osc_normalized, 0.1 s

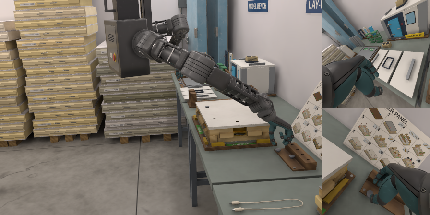R 518 -544 54, 0 0 -100, 96 -29 0, 34, tips 15 23 124, 24 71 125, 6 71 125, -10 40 66. L 477 503 175, 1 0 -100, -77 -64 -1, 30, tips 15 -24 124, 21 -69 125, 4 -69 125, -13 -69 122. Base. Camera -388 -1622 657, 30 91 -30, 94 -33 -6

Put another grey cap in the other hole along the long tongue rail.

[-0.010, 0.000, -0.058, 0.000, 0.000, 0.000, 0.30, 0.000, 0.000, 0.000, 0.000, 0.000, 0.000, 0.000, 0.000, 0.000, 0.000, 0.000, 0.000, 0.000, 0.000, 0.000, 0.000, 0.000, 0.000, 0.37, 0.000, 0.000, 0.000, 0.000, 0.000, 0.000, 0.000, 0.000, 0.000, 0.000, 0.000, 0.000, 0.000, 0.000, 0.000]
